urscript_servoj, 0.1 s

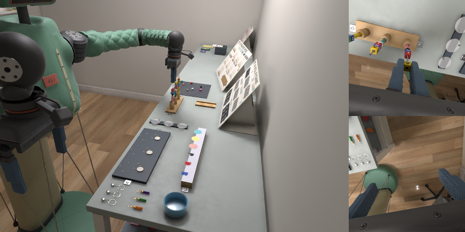R joints 19 109 -6 123 112 -91 30, 508 -539 1191, 0 0 -100, 0 -100 0, 110. L joints 72 75 -63 130 -87 100 54, 560 380 1045, -1 0 -100, -1 -100 0, 12. Torso joints 654. Base. Camera 834 -859 1526, -18 86 -48, 97 23 4
servoj([0.3255, 1.8961, -0.0984, 2.1547, 1.9596, -1.5924, 0.5198]) # right
rq_move(0) # right
servoj([1.2566, 1.3131, -1.1035, 2.2718, -1.5236, 1.7435, 0.9388]) # left
rq_move(226) # left
set_torso([0.654])
set_base([0.000, 0.000, 0.0000])

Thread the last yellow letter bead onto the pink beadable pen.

servoj([1.2491, 1.3143, -1.1070, 2.2754, -1.5346, 1.7359, 0.9366]) # left
rq_move(235) # left
set_base([0.000, 0.000, 0.0002])
